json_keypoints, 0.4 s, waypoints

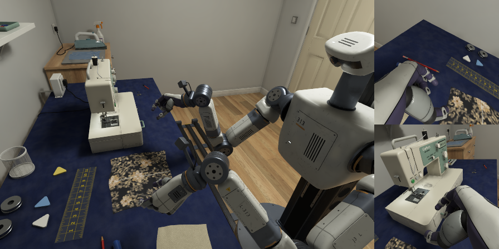R 585 -374 192, 74 3 -67, 16 -98 13, 29, tips 15 16 124, 15 77 125, 6 43 74, -10 41 66, -21 40 60. L 682 -4 139, 38 -67 -63, -77 -61 19, 29, tips 15 -16 124, 15 -78 125, 6 -43 74, -10 -40 66, -21 -39 60. Base. Camera 720 395 638, -29 -79 -54, -95 31 5
{"right": {"points": [495.9, -378.3, 271.6, 581.2, -350.2, 188.3, 589.2, -398.2, 194.8], "thumb": [15.0, 16.3, 124.5], "index": [15.1, 77.4, 125.2], "middle": [6.3, 43.3, 74.3], "ring": [-10.0, 40.6, 65.9], "little": [-21.5, 39.5, 59.9]}, "left": {"points": [635.7, 77.1, 215.4, 662.6, -18.8, 144.1, 700.4, 11.2, 134.9], "thumb": [15.2, -16.3, 124.1], "index": [15.0, -77.7, 125.1], "middle": [6.3, -43.3, 74.3], "ring": [-9.9, -40.0, 66.0], "little": [-21.3, -39.1, 59.8]}, "base": [0.0, 0.0, 0.000]}

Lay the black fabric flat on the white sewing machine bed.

{"right": {"points": [632.4, -345.9, 206.9, 681.4, -292.8, 108.0, 706.0, -334.8, 109.6], "thumb": [15.1, 16.1, 124.5], "index": [15.6, 77.5, 125.3], "middle": [6.3, 43.4, 74.9], "little": [-21.2, 39.5, 60.0]}, "left": {"points": [671.6, -8.8, 168.9, 707.3, -79.3, 75.2, 740.1, -42.0, 72.9], "thumb": [15.3, -16.1, 124.2], "index": [15.7, -77.7, 124.9], "middle": [6.3, -43.3, 74.9], "ring": [-10.0, -40.5, 66.6], "little": [-21.0, -39.8, 59.4]}}
